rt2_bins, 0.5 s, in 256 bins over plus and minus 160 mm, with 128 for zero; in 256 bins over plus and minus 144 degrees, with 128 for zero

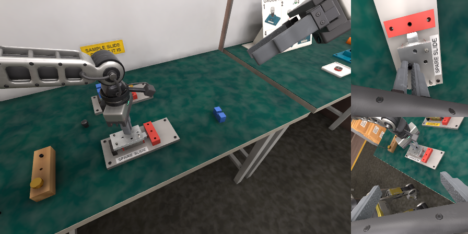R 386 -179 1152, 6 74 -67, 84 -40 -36, 110. L 460 109 887, 0 0 -100, -100 9 0, 9. Base. Camera 119 -8 1286, 68 -7 -73, -10 -100 0

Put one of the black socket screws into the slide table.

0 128 128 128 128 128 128 0 128 128 128 128 128 73 255 128 128 128
